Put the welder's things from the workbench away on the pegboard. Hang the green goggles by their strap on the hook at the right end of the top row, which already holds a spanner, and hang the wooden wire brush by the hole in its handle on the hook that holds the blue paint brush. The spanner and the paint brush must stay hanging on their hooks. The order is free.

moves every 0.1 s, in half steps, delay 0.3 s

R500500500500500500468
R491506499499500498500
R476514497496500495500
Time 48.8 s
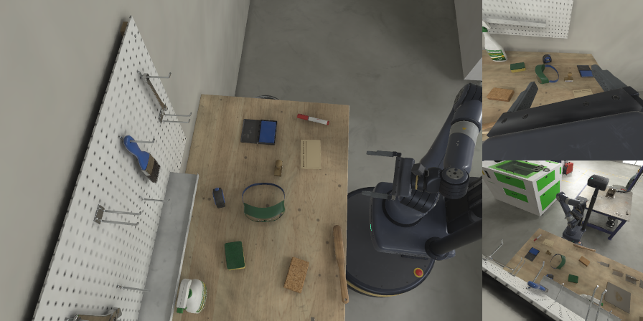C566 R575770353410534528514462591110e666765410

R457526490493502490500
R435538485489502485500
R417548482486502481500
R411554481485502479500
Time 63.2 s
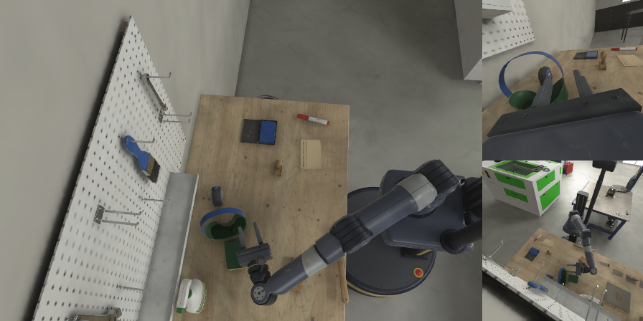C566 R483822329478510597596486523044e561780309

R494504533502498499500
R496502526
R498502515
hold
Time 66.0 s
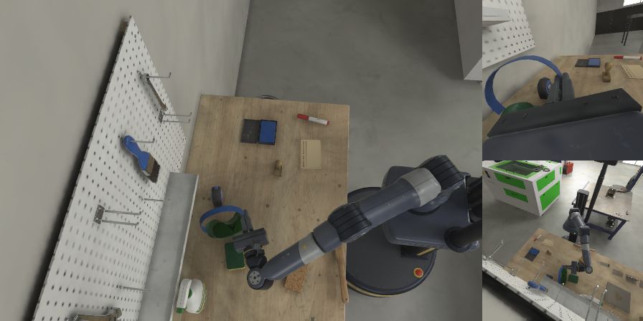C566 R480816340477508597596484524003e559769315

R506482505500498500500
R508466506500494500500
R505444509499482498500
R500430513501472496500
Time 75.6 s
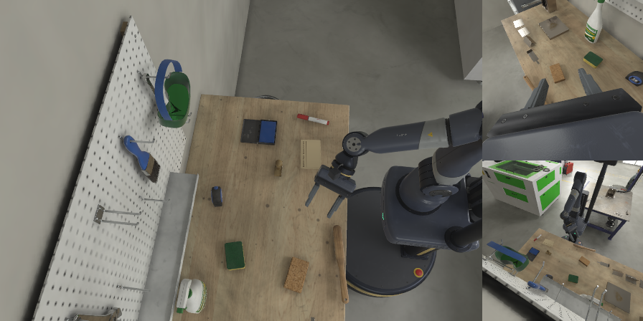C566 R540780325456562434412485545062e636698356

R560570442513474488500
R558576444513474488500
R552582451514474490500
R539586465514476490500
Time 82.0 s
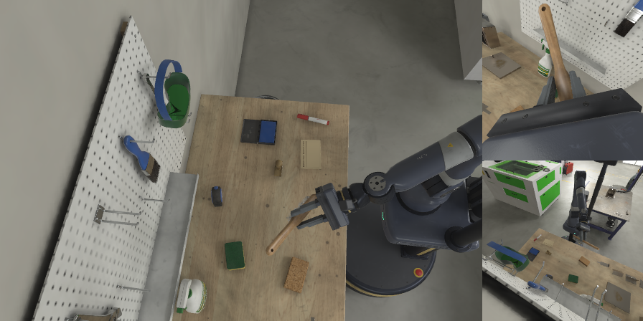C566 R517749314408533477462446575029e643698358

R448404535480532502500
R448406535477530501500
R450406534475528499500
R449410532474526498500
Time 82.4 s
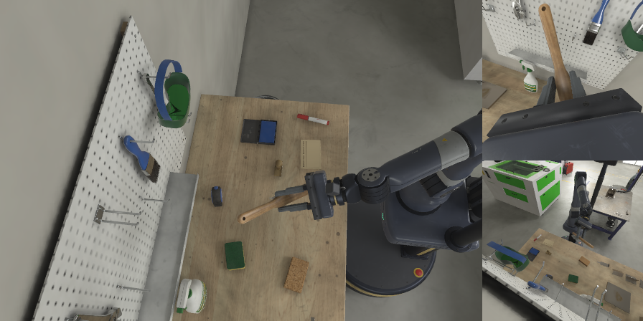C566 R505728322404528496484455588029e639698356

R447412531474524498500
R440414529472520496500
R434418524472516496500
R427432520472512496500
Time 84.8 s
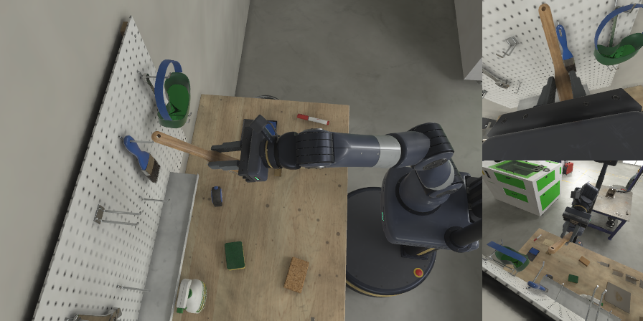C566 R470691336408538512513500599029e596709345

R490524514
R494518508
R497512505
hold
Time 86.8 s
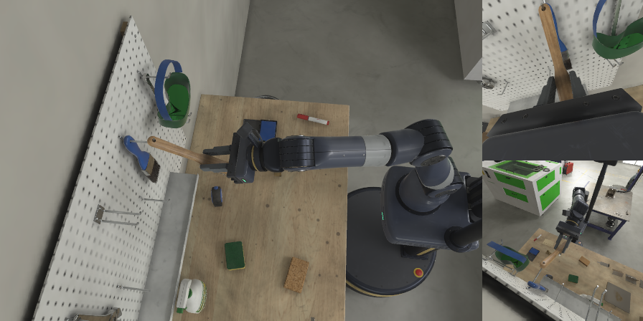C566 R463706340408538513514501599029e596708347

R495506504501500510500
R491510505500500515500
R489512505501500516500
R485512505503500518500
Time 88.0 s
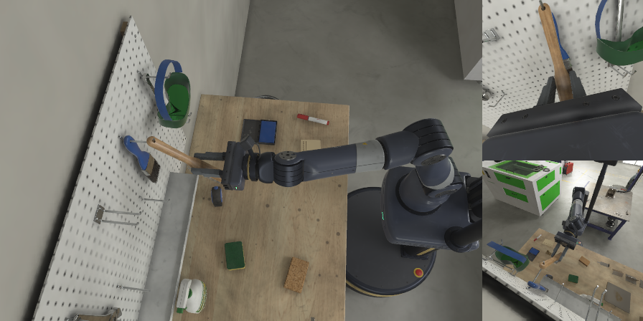C566 R455713342402510514514501599029e596708348

R482502503503500518500
R480500504503500518500
R480500504502500520500
R482498503502500520500
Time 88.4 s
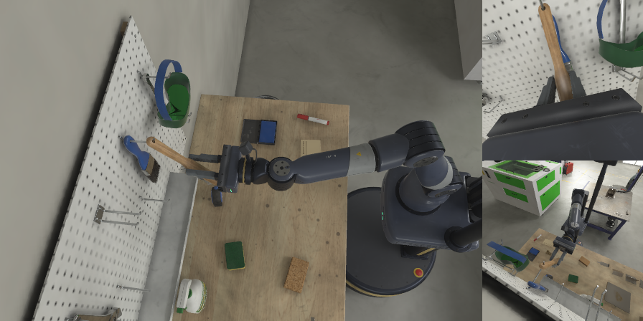C566 R451716342401498514514501599029e592710347

R482496503501498518500
R482496503501500518500
R482496503504500520500
R480494504504500520500
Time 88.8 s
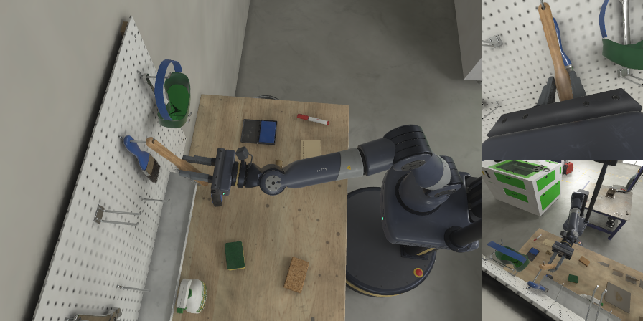C566 R446718343402484514514501599029e587714347

R482494503503498518500
R480494504503500518500
R478492505503500518500
R474492504503500516500
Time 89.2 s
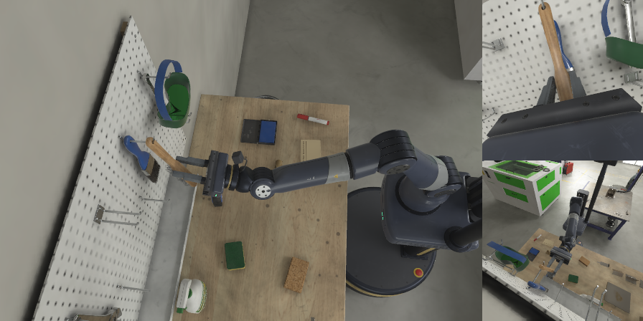C566 R441719343405471513513501599029e580719346

R474492504503500516500
R476492505502500514500
R482492503503498510500
R491492505502500506500
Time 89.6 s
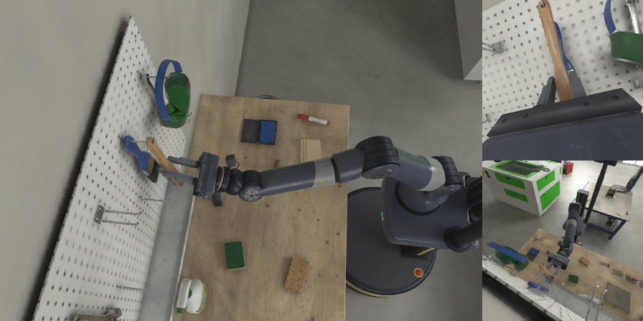C566 R436719344409461513513501599030e572726346

hold
hold
hold
R504496501501500502535
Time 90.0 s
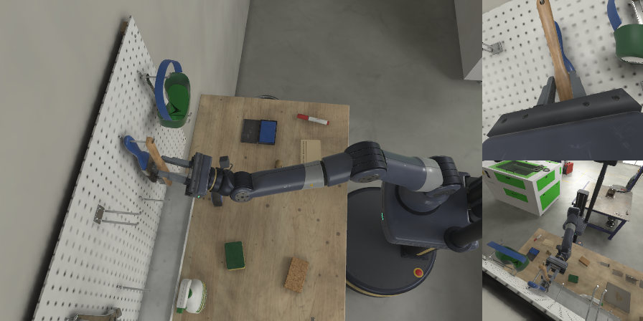C566 R431719345412454512513501599029e566733346

hold
hold
R499508502
hold
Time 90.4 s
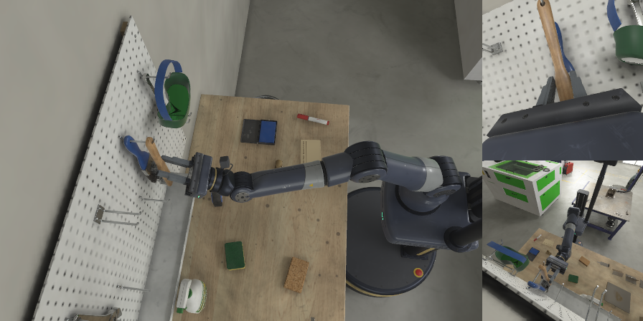C566 R432718344413453512513501599035e566733346

hold
hold
hold
R509500501499500498500
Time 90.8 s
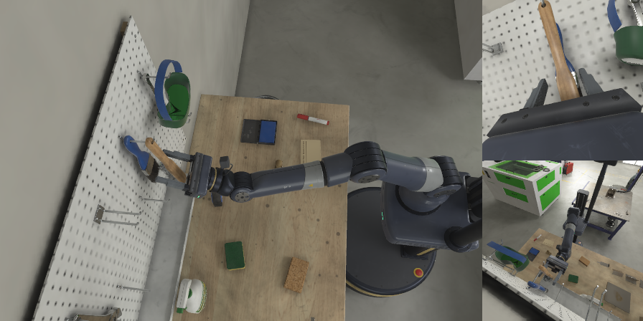C566 R432719345413453512513501599064e566734346

R519502500498500494500
R537504499498500488500
R559510494499500482500
R572514495497500476500
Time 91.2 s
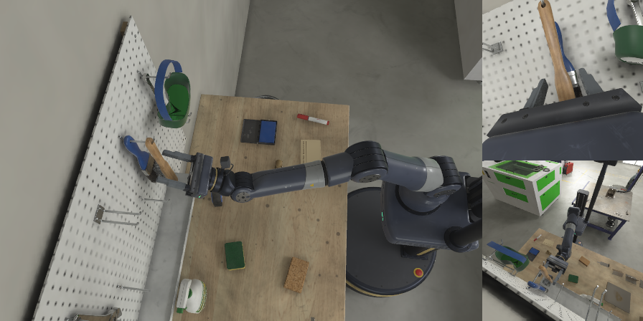C566 R432719344412454512513501599064e566733346

R572516495497500471500
R565516495497500470500
R561516496495500470500
R551512497497500476500
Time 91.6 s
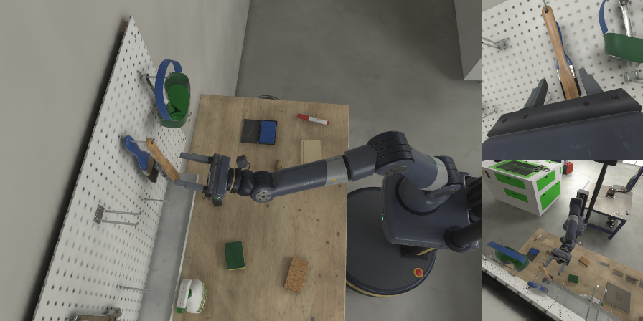C566 R445722343406468513513501599064e578720346

R535506498499500484500
R519504500499500490500
hold
hold
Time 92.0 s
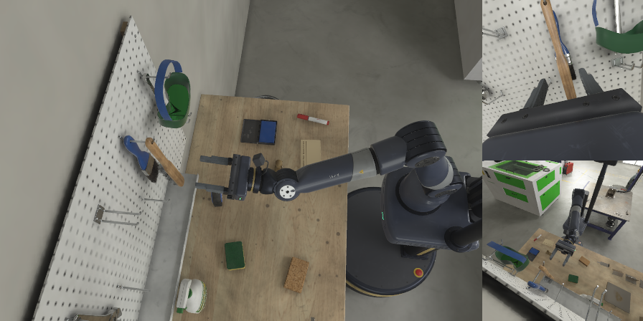C566 R457725341402486513513501599064e593710347

hold
hold
hold
hold
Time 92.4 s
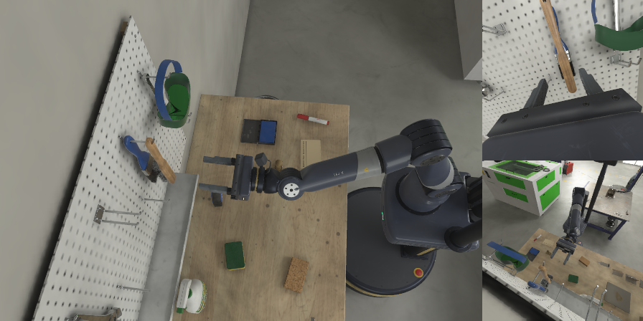C566 R458726341401490513513501599064e596708347

hold
hold
hold
hold
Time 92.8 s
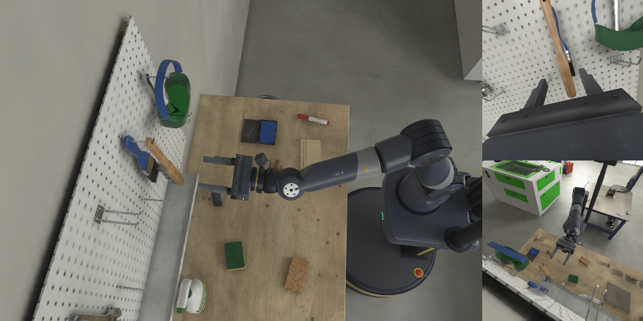C566 R458726341401490513513501599064e596709347

hold
hold
hold
hold
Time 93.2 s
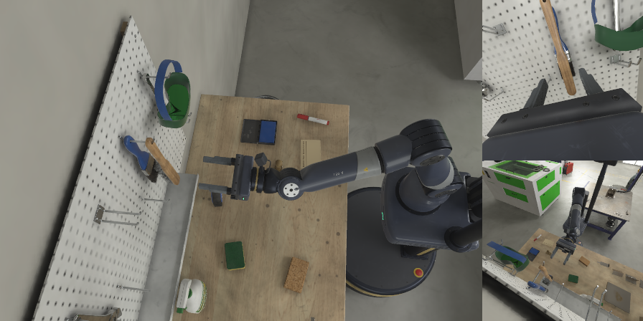C566 R458726341401490513513501599064e596709347

hold
hold
hold
hold
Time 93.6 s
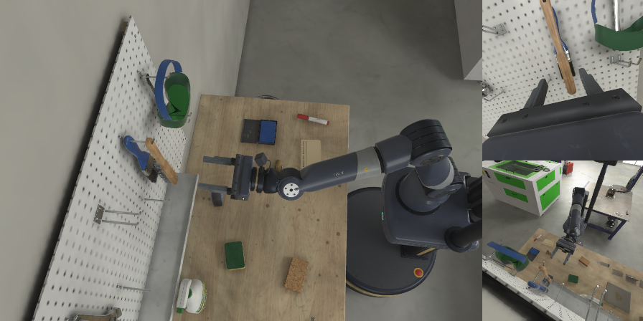C566 R458726341401490513513501599064e596709347

hold
hold
hold
hold
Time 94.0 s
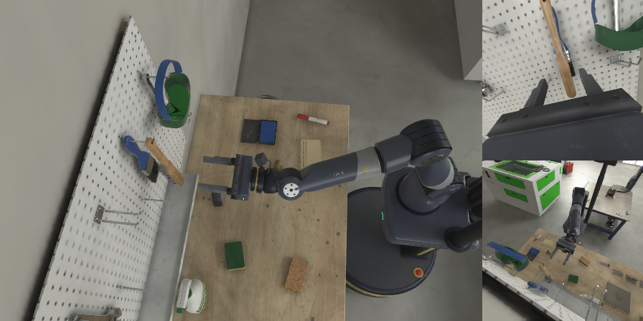C566 R458726341401490513513501599064e596709347

hold
hold
hold
hold
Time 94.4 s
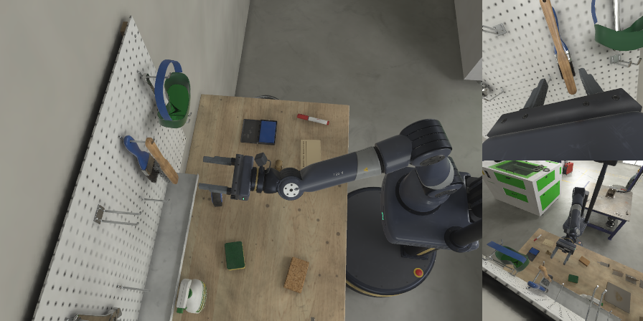C566 R458726341401490513513501599064e596709347

hold
hold
hold
hold
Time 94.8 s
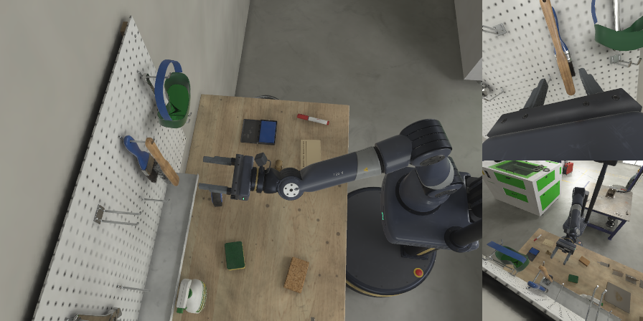C566 R458726341401490513513501599064e596709347

hold
hold
hold
hold
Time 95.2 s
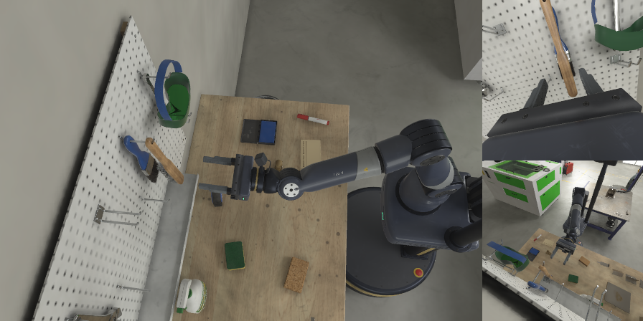C566 R458726341401490513513501599064e596709347

hold
hold
hold
hold
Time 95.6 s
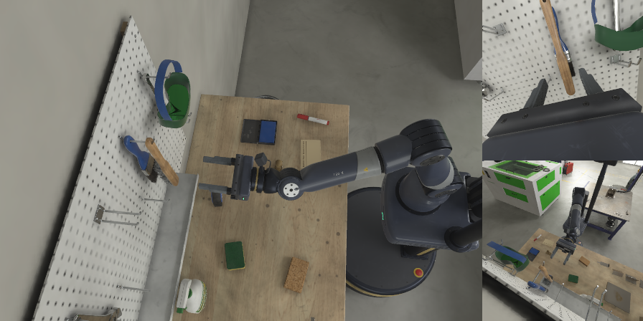C566 R458726341401490513513501599064e596709347

hold
hold
hold
hold
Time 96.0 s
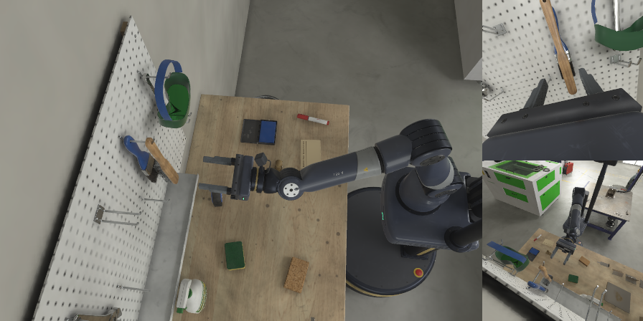C566 R458726341401490513513501599064e596709347

hold
hold
hold
hold
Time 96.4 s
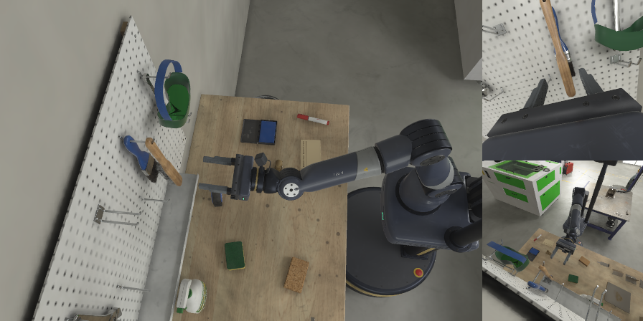C566 R458726341401490513513501599064e596709347

hold
hold
hold
hold
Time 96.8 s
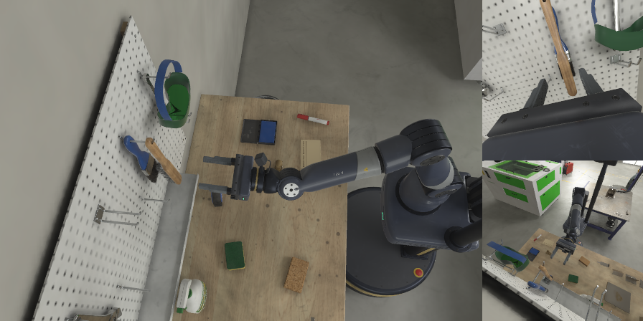C566 R458726341401490513513501599064e596709347

hold
hold
hold
hold
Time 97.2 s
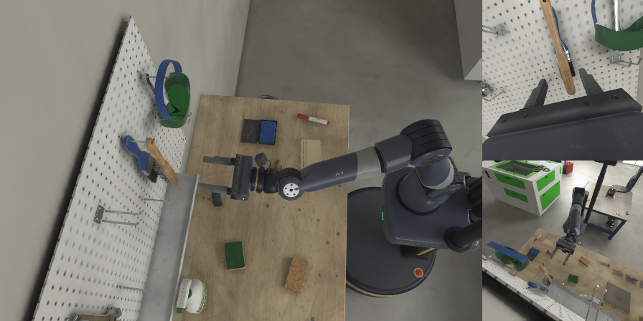C566 R458726341401490513513501599064e596709347

hold
hold
hold
hold
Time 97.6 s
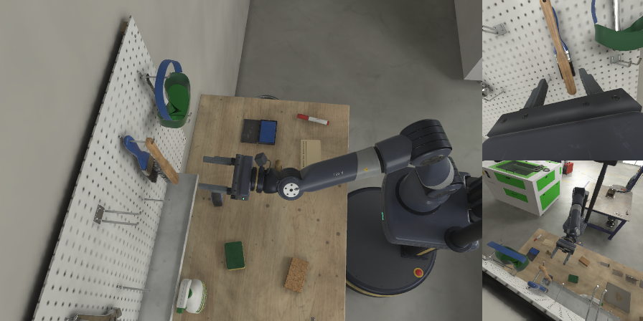C566 R458726341401490513513501599064e596709347

hold
hold
hold
hold
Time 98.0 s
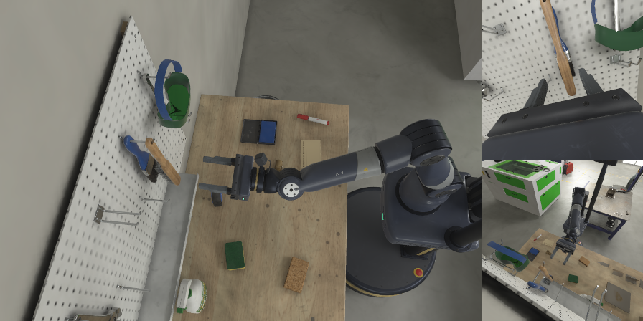C566 R458726341401490513513501599064e596709347

hold
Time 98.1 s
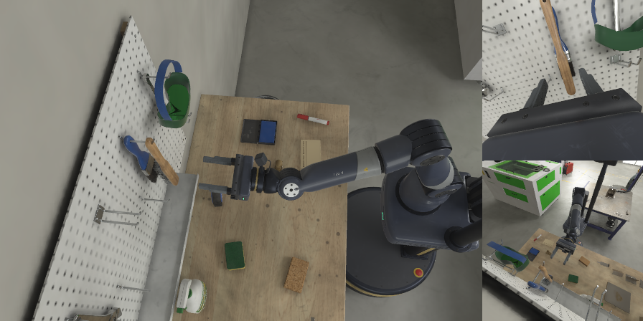C566 R458726341401490513513501599064e596709347

hold
hold
hold
hold
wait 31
done
